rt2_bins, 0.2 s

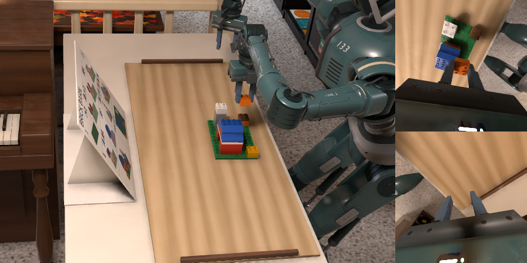R 416 -274 132, 0 0 -100, 96 -29 0, 42. L 384 84 160, -1 1 -100, -97 -23 0, 30. Base. Camera 641 1672 1189, -7 -81 -59, -100 2 9

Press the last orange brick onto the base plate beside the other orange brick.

0 128 128 128 128 128 128 157 116 116 90 128 128 113 255 128 128 128
